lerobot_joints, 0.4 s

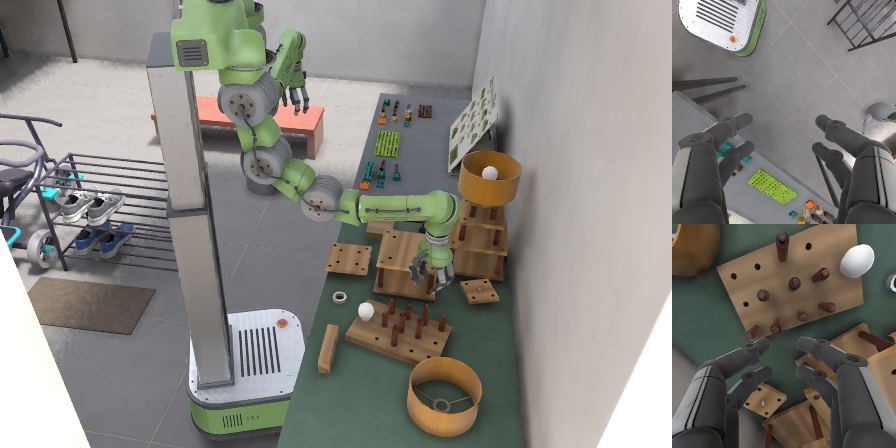R joints 25 12 33 56 135 128 -17, 520 -399 156, -1 1 -100, -60 80 1, 28, tips 18 -22 147, 18 22 147, -18 22 147, -18 -22 147. L joints 62 -19 72 64 109 160 -21, 267 540 265, 0 0 -100, -37 93 0, 69, tips 18 43 147, 18 -43 147, -18 -43 146, -18 43 147. Torso joints 776. Base. Camera 48 -1525 1228, 15 79 -59, 98 -18 1
{"right_j1.pos": 24.8, "right_j2.pos": 11.9, "right_j3.pos": 33.1, "right_j4.pos": 56.4, "right_j5.pos": 134.8, "right_j6.pos": 127.5, "right_j7.pos": -17.1, "right_grip.pos": 22, "right_thumb_x.pos": 18.4, "right_thumb_y.pos": -22.0, "right_thumb_z.pos": 146.7, "right_index_x.pos": 18.4, "right_index_y.pos": 21.9, "right_index_z.pos": 146.8, "right_middle_x.pos": -18.4, "right_middle_y.pos": 21.9, "right_middle_z.pos": 146.8, "right_ring_x.pos": -18.4, "right_ring_y.pos": -21.9, "right_ring_z.pos": 146.5, "left_j1.pos": 61.7, "left_j2.pos": -18.9, "left_j3.pos": 71.8, "left_j4.pos": 64.2, "left_j5.pos": 109.2, "left_j6.pos": 160.2, "left_j7.pos": -20.7, "left_grip.pos": 55, "left_thumb_x.pos": 18.4, "left_thumb_y.pos": 42.5, "left_thumb_z.pos": 146.6, "left_index_x.pos": 18.4, "left_index_y.pos": -42.6, "left_index_z.pos": 146.6, "left_middle_x.pos": -18.4, "left_middle_y.pos": -43.1, "left_middle_z.pos": 146.1, "left_ring_x.pos": -18.4, "left_ring_y.pos": 42.7, "left_ring_z.pos": 146.8, "t1.pos": 775.8, "forward.pos": 0.0, "left.pos": 0.0, "turn_left.pos": 0.0}

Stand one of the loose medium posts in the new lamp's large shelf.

{"right_j1.pos": 25.8, "right_j2.pos": 15.9, "right_j3.pos": 26.3, "right_j4.pos": 54.6, "right_j5.pos": 139.9, "right_j6.pos": 118.9, "right_j7.pos": -7.8, "right_grip.pos": 22, "right_thumb_x.pos": 18.4, "right_thumb_y.pos": -22.2, "right_thumb_z.pos": 146.8, "right_index_x.pos": 18.4, "right_index_y.pos": 22.2, "right_index_z.pos": 146.9, "right_middle_x.pos": -18.4, "right_middle_y.pos": 21.5, "right_middle_z.pos": 147.2, "right_ring_x.pos": -18.4, "right_ring_y.pos": -22.2, "right_ring_z.pos": 147.3, "left_j1.pos": 61.7, "left_j2.pos": -19.0, "left_j3.pos": 71.9, "left_j4.pos": 64.2, "left_j5.pos": 109.2, "left_j6.pos": 160.2, "left_j7.pos": -20.8, "left_grip.pos": 55, "left_thumb_x.pos": 18.4, "left_thumb_y.pos": 42.6, "left_thumb_z.pos": 146.5, "left_index_x.pos": 18.4, "left_index_y.pos": -43.0, "left_index_z.pos": 145.9, "left_middle_x.pos": -18.4, "left_middle_y.pos": -43.1, "left_middle_z.pos": 146.1, "left_ring_x.pos": -18.4, "left_ring_y.pos": 42.1, "left_ring_z.pos": 146.1, "t1.pos": 775.9, "forward.pos": 0.0, "left.pos": 0.0, "turn_left.pos": 0.0}
